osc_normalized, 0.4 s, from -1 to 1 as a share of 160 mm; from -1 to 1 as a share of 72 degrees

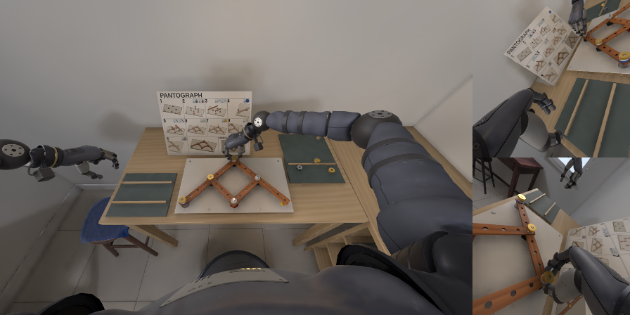R 555 -68 73, 0 -1 -100, 17 99 -1, 17, tips 15 31 124, 24 63 125, 6 63 125, -10 42 56, -22 42 51. L 501 412 152, 0 0 -100, -74 68 0, 41, tips 15 -19 124, 24 -75 125, 6 -75 125, -10 -40 65, -21 -39 59. Base. Head -9 53. Camera 123 -11 640, 60 -9 -80, -15 -99 0

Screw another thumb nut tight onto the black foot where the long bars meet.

[-0.005, 0.000, -0.001, 0.000, -0.001, -0.305, 0.94, 0.000, 0.000, 0.000, 0.000, 0.000, 0.000, 0.000, 0.000, 0.000, 0.000, 0.000, 0.000, 0.000, 0.000, 0.000, 0.000, 0.000, 0.000, 0.000, 0.000, 0.000, 0.14, 0.000, 0.000, 0.000, 0.000, 0.000, 0.000, 0.000, 0.000, 0.000, 0.000, 0.000, 0.000, 0.000, 0.000, 0.000, 0.000, 0.000, 0.000, 0.000, 0.000]
